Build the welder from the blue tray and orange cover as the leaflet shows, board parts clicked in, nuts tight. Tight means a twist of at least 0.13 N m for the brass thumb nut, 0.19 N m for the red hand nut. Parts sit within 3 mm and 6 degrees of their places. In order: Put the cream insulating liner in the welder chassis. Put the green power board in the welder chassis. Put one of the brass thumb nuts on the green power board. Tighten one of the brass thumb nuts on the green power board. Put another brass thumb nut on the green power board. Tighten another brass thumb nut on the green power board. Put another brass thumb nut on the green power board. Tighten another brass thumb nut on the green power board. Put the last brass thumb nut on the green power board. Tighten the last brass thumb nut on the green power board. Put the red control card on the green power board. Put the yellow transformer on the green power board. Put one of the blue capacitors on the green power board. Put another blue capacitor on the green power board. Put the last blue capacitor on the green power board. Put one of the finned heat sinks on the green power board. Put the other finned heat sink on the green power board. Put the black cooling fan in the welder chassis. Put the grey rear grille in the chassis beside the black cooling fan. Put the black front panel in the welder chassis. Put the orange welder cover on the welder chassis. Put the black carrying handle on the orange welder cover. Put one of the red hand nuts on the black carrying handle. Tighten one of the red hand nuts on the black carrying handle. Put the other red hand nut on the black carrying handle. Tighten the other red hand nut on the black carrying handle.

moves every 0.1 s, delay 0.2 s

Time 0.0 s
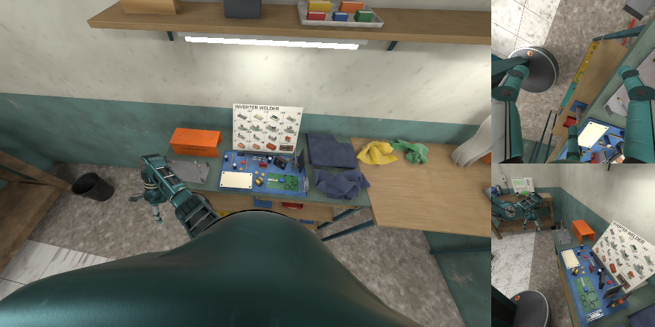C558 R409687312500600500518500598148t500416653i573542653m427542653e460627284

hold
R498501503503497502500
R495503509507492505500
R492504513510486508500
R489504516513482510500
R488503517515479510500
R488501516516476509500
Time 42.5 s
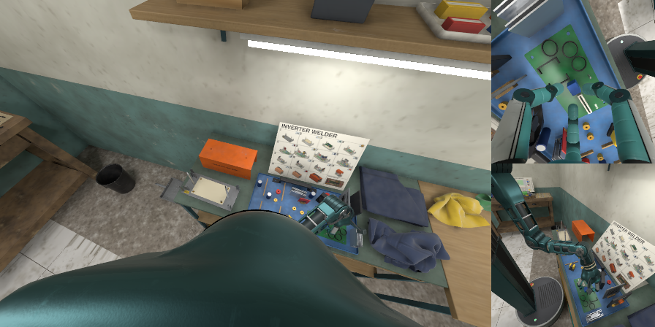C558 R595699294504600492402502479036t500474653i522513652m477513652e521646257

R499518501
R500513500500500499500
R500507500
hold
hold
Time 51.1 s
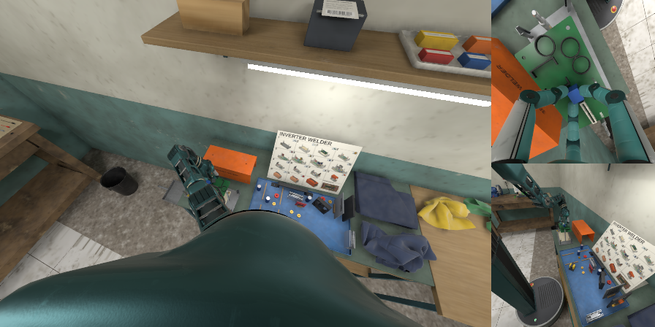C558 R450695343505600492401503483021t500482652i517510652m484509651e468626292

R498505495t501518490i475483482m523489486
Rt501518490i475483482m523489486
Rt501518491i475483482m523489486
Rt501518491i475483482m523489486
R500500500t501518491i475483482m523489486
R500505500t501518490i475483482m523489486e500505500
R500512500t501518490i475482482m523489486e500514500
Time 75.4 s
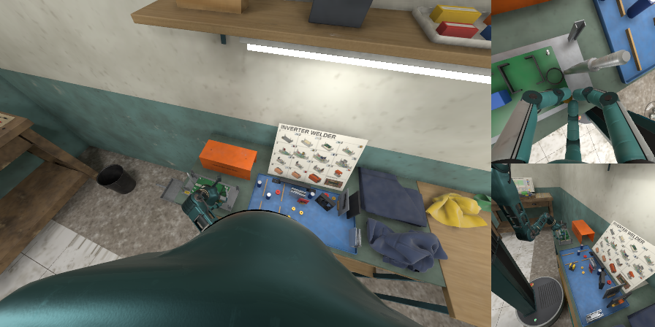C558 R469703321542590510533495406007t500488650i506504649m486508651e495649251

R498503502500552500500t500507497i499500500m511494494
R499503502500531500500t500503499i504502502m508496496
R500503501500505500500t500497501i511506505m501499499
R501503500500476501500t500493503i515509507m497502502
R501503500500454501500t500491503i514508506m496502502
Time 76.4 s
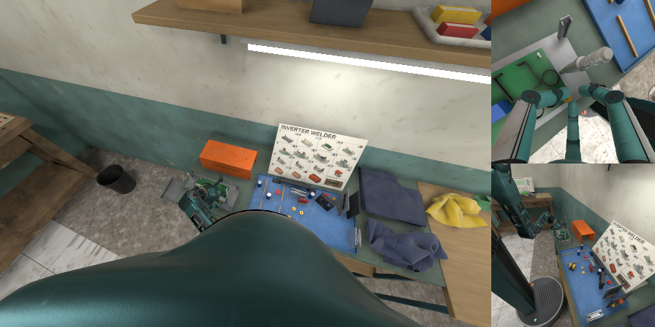C558 R469703321543590507527494404019t500486650i517510653m482510653e494649253

R498504501499544501500t500516491i482489486m523487484
R497504502500553500500t500514493i493496495m520488486
R498503502500552500500t500512494i497499498m518489488
R499503502500532500500t500508497i502501502m513492493
R500503502499506500500t500500501i512507507m503498499
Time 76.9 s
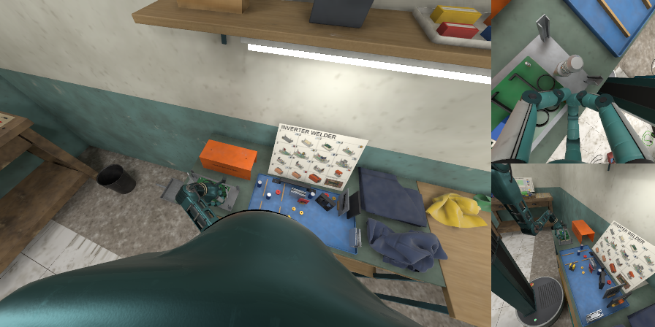C558 R468703320542590487481495402004t500487649i497498642m488507650e486646263

R501504501500476500500t500494503i519511509m496502502
R502504500500453501500t500492503m495503502
R502504500500444501500t500490504i512507505m495503502
R501504501500446501500t500494503i502501501m499500500
R500503501500467501500t500502500i490494496m510494495
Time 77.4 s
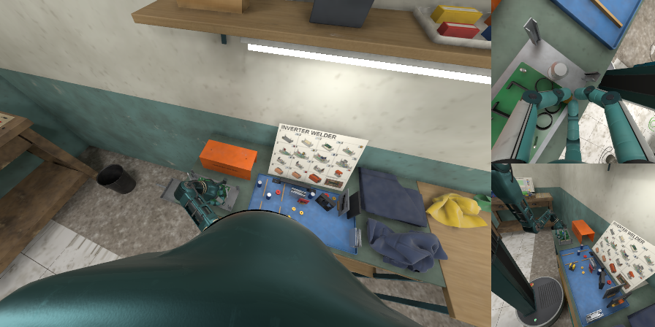C558 R468703320542590485477495403010t500487649i510506649m485508652e487647261

R499504501500493501500t500511495i479488488m522487487
R498504502499522500500t500519489i472484479m529483479
R498504501499544500500t500516491i482490486m524486483
R498504502500554500500t500513493i493496496m521488486
R498504502500552500500t500512494i497498498m519489488
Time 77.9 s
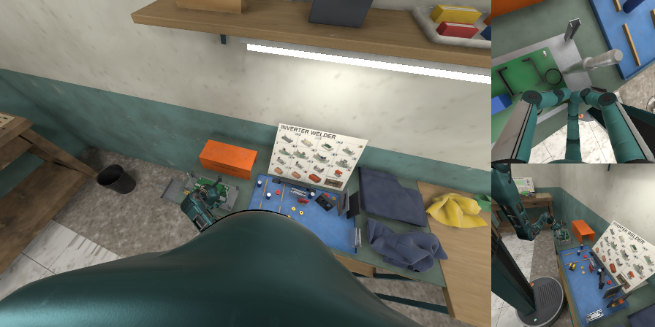C558 R468703321543590504521495402002t500488649i500500643m487507651e493649254

R499504502500531500500t500508497i502501502m514492492
R500504502500505500500t500499501i511506506m504498498
R501504501500476501500t500493503i517510509m496502502
R502504500500454501500t500492503i517510508m495503502
R501504500500444501500t500490504m495503502
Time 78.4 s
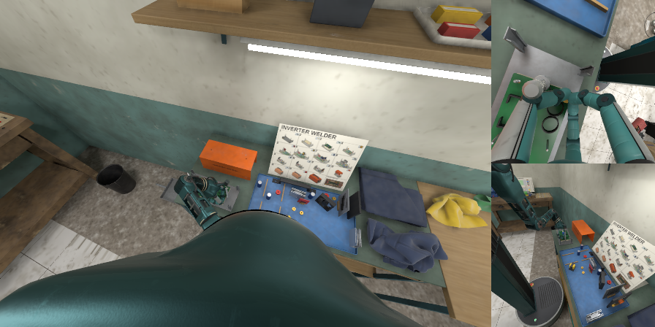C558 R468703320538590477456495410002t500487649i501500644m487507651e482644268

R501504501500446500500t500493503i501501501m499500500
R500504501500467500500t500502500i489494495m511494495
R499504501500493501500t500511495i477487486m523487486
R498504502499522501500t500520489i470483477m531482477
R498504501499544501500t500518490i480488485m527485480
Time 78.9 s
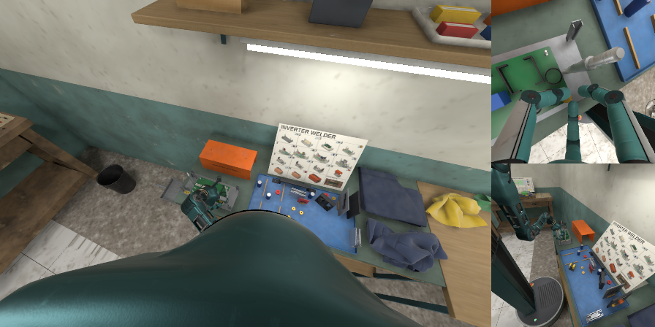C558 R469703321543590511535495406015t500487649i514508651m485509652e496649251

R497504502499554500500t500515492i491495494m524486483
R498505503499552500500t500514493i497499499m521488485
R499504502500531500500t500509496i508505507m516491490
Rt500500501i519511513m504498498
Rt500493503i525515515m496502502
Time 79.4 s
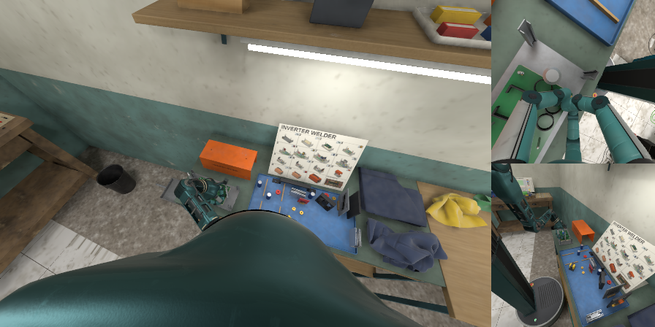C558 R468703320539590479462494408009t500487649i490494636m488507651e483644267

Rt500492503i523514513m495503502
Rt500491504m494503502
Rt500490504
R500504502500495501500t500488505m499501500
R501505501500475501500t500487505
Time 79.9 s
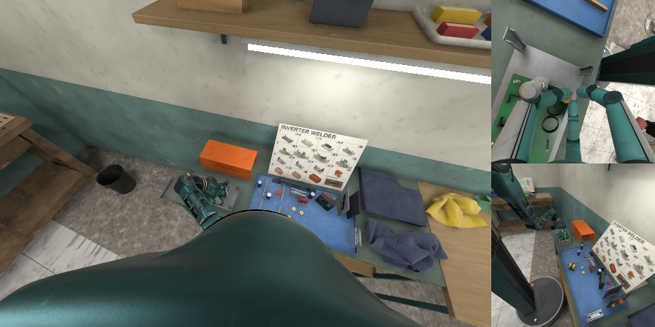C558 R468703320537590476454495411016t500487649i515509652m483510652e481643269

R502505500499454501500t500485506
R502502499500445500500t500496502
R502499500501447500500t500506499i498499500m503498500
R501498500501467501500t500509497i495497498m506497498
R500499501501493501500t500519491i482490490m518490490
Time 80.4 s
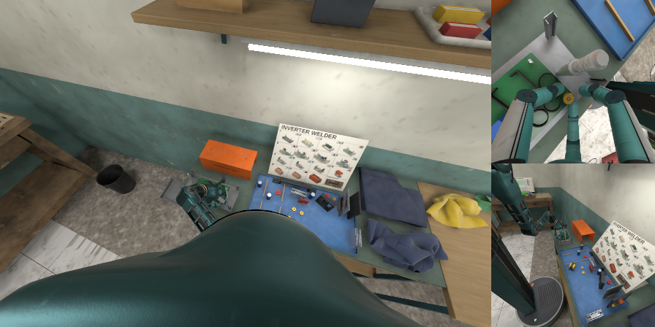C558 R469705320544590498508494401027t500474654i517510652m482510653e491648256

R499501502500522500500t500525486i472484481m528484481
R498501501499545500500t500519491i483490489m520489488
R497500502500554500500t500513494i498499500m514492492
R495499503501552500500t500509496m510494495
R496499503501532500500t500502499m504498498
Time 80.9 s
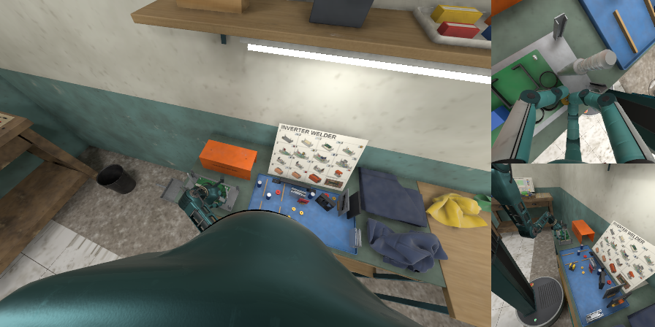C558 R469705320544590500512494401005t500483651i501500644m488507650e490648257

R497500504501506500500t500498500i501501500m500500499
R498500503501477500500t500498500i502501500m499500500
R499500502501454501500
R501500502501444501500
R501500501501447500500t500503499i509505506
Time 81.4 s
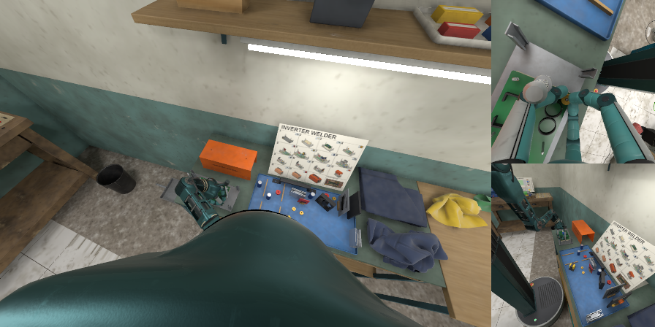C558 R469704319538590478461494408007t500481652i501500644m487508651e484645265

R501500501501468500500t500510496i499500502m511494495
R500500501500494501500t500518491i490494494m521488487
R499501501500523501500t500519490i484491488m523487484
R499501501500545500500t500512495i495497497m514492492
R497501501500554500500t500509496i500500501m511493494
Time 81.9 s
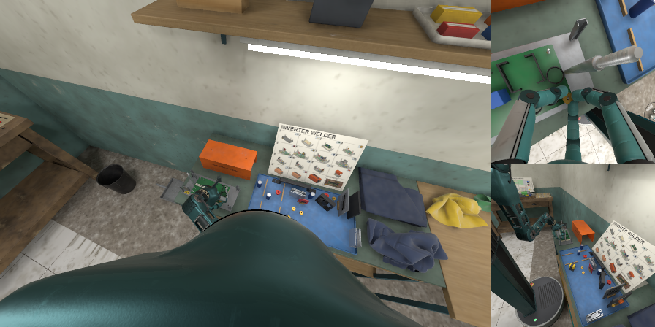C558 R469704321542590510534495406008t500482652i503502647m487508651e496649251

R497501502500552500500t500507497i500500501m509495495
R498501502500532499500t500502499i499500500m504498498
R499501501500507499500t500499500i500500499m500500499
R501501500500478500500t500499500i501501500
R501501500500455501500
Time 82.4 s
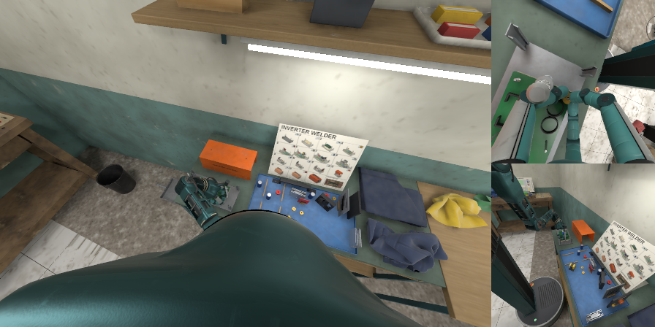C558 R468704319537590476456495410008t500482652i502501646m486508651e482644268

R502501500500445500500m501500500
R502500500501447500500t500502499i506504504
R502500500501467500500t500510496i497498499m511494495
R501501500501493501500t500518491i487492492m521488487
R500501500500523501500t500520490i482489487m524486484
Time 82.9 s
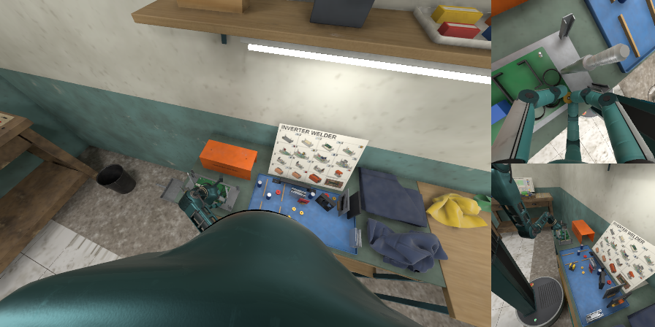C558 R469704320544590503519494402011t500480652i504502646m485509651e495649252

R498501500499545500500t500514493i492495495m518490489
R496502502499554500500
R495502503500552500500i495497496m515491491
R496502504500532500500t500505498i500500499m511494494
R498502504500507500500t500498502i510506504m502499499
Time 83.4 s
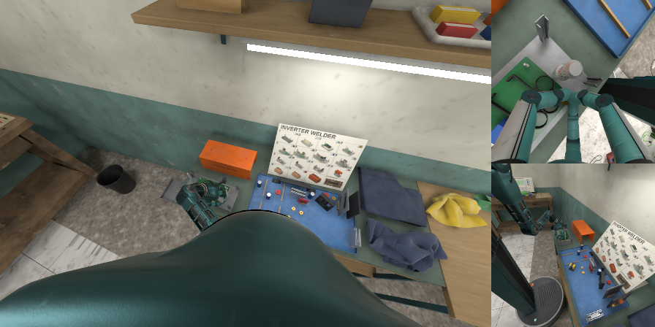C558 R469704320542590487481494402002t500488648i499500645m488507650e486646262

R499503503500478501500t500493504i517510507m496502502
R500503502500454501500t500491504i517510507m495503502
R500503501501444501500t500489505m496503502
R500503501501447501500t500494504i502501502m498501501
R500503501500468500500t500504499i490494496m511494495
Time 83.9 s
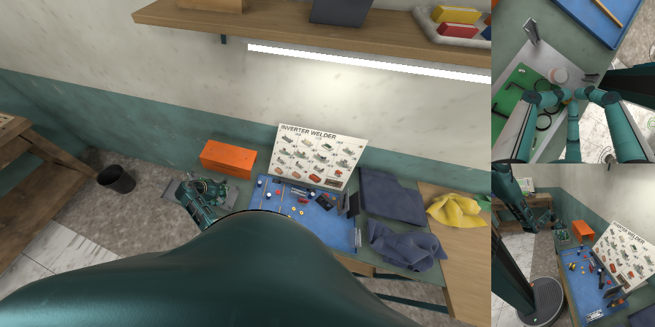C558 R469704320543590490488494401014t500488649i513507651m484509652e487647261

R500501501500494500500t500510496
R499501500500523501500t500510496i490494495m512493494
R498501500500545500500i494496497m512493494
R497500501499554500500t500511496i495497498m512493494
R498500501500552500500t500508496i497498498m509495495
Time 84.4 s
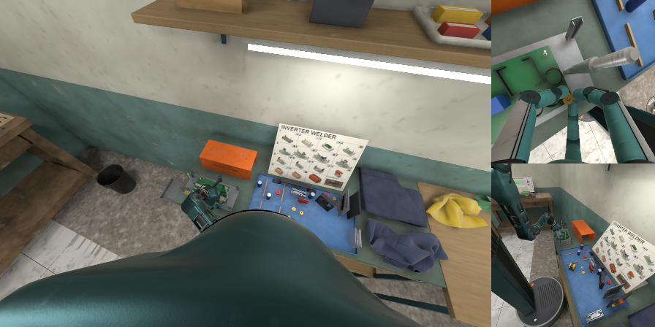C558 R469705320543590505522495402012t500482652i507504648m485508652e493649253

R499500501500532499500t500503499i500500499m503498499
R500500501500506500500t500499500i502501500m499500500
R500500500500477500500t500498500i503502501m499501500
R501500499500454500500
R502500499500445500500
